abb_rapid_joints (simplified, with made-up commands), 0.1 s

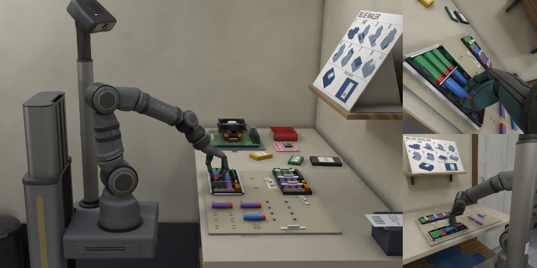R joints -23 -17 8 133 -32 37 53, 379 130 49, -1 -5 -100, 100 -3 -1, 13, tips 12 26 104, 20 51 106, 5 51 105. Torso joints 386. Base. Camera 264 -1561 668, 3 96 -27, 100 -3 1
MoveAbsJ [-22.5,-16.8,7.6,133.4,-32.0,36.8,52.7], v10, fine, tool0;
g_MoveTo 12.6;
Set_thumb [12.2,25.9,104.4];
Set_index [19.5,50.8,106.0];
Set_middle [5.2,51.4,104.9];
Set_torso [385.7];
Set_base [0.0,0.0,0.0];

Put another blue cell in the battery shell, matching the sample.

MoveAbsJ [-22.2,-16.5,8.2,133.7,-32.6,36.4,54.2], v30, fine, tool0;
g_MoveTo 0.4;
Set_thumb [14.2,42.6,98.5];
Set_index [18.0,41.0,102.8];
Set_middle [5.3,44.3,102.0];
